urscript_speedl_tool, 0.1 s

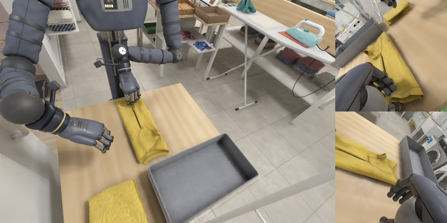R -181 485 241, 0 100 0, 99 0 12, 40, tips 15 19 124, 21 74 125, 4 74 125, -13 75 121, -28 77 109. L -126 571 510, 4 100 -9, -44 10 89, 21, tips 15 -25 125, 21 -62 125, 4 -59 126, -12 -59 122, -27 -60 109. Base. Camera 1389, 9 77 63, 99 -12 0

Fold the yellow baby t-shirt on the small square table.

speedl(in_tool([0.000, 0.000, 0.000, 0.00, 0.00, 0.00]), a=5) # right
rq_move(147) # right
set_thumb([0.000, 0.000, 0.000]) # right
set_index([0.000, 0.000, 0.000]) # right
set_middle([0.000, 0.000, 0.000]) # right
set_ring([0.000, 0.000, 0.000]) # right
set_little([0.000, 0.000, 0.000]) # right
speedl(in_tool([-0.003, -0.008, 0.001, 0.00, 0.00, 0.00]), a=5) # left
rq_move(234) # left
set_thumb([0.000, -0.019, -0.004]) # left
set_index([0.000, 0.014, 0.001]) # left
set_middle([0.000, 0.019, 0.001]) # left
set_ring([0.000, 0.017, 0.000]) # left
set_little([0.002, 0.016, 0.000]) # left
set_base([0.000, 0.000, 0.00])
